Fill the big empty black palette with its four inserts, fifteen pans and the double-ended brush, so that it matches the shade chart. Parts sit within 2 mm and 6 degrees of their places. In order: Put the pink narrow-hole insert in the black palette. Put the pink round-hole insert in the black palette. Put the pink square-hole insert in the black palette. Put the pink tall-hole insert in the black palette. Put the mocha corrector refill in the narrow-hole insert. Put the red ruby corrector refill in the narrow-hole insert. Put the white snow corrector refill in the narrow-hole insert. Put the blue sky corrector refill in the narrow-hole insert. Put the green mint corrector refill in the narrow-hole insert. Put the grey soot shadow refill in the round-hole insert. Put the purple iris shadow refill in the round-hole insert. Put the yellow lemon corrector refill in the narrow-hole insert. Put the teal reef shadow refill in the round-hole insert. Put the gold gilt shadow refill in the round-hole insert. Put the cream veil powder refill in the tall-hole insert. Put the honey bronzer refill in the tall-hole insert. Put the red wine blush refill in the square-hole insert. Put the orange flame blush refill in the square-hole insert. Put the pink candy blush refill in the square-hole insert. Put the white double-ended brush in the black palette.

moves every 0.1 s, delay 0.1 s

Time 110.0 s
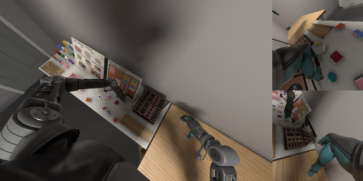C569 R582657248500600500482500598096t515488623i521606624m504606625r487607622e575625137 L476716309502599510431494572023t517480606i517427607m506456563r490458556e393613300 E535569

L558498460504494498500m500499499r500499499
L557499459504494498500
L557500459503494498500
L558500459504495498500
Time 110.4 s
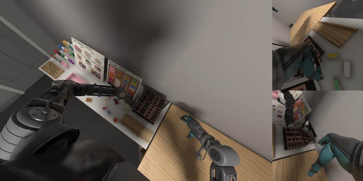C569 R582657248500600500482500598096t515488623i521606624m504606625r487607622e575625137 L499716292504599515425493566023t517480606i517427607m506455563r490457556e402621298 E535569

L558500460504495499500
L558501459504494499500
L556503461504494498500
L552504463504494498500
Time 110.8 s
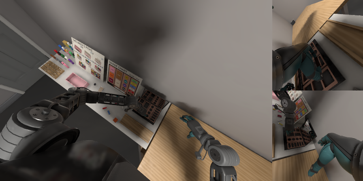C569 R582657248500600500482500598096t515488623i521606624m504606625r487607622e575625137 L519717278504598520421491561023t517480606i517427607m506455563r490457556e417633290 E535569

L547504468504495499500
L539505473503496499500
L531505479502497499500
L520505486
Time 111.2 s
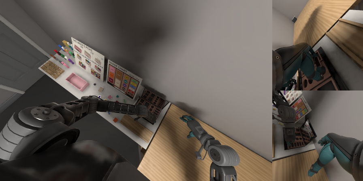C569 R582657248500600500482500598096t515488623i521606624m504606625r487607622e575625137 L537719267504597524417489555023t517480606i517427607m506455563r490457556e431640280 E535569

L513503491501499499500
L506502496
L502501498
hold
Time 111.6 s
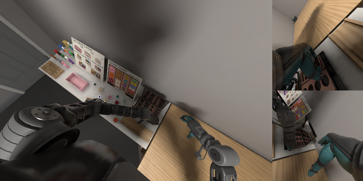C569 R582657248500600500483500598096t515488623i521606624m504606625r487607622e575625137 L539720265505597525417490555023t517480606i517427607m506455563r490457556e434641277 E535569

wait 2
L500502501
L501503502499500500500
L501504502
L501504501
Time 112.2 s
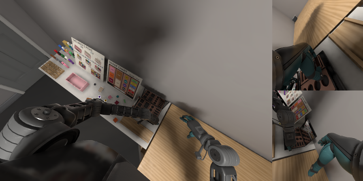C569 R582657248500600500483500598096t515488623i521606624m504606625r487607622e575625137 L539721265505597524417490555023t517480606i517427607m506455563r490457556e435641278 E535569

L501503499
L502501499499501499500
L501501499497501496500
L500502500495501493500
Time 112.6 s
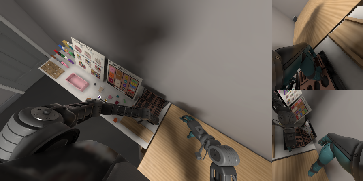C569 R582657248500600500483500598096t515488623i521606624m504606625r487607622e575625137 L540721265506597523417492555023t517480607i517427607m506455563r490457556e435641278 E535569

L497503499
L497502498498500498500
L498502498494500503500
L500502500490500507500t500495499i500504500
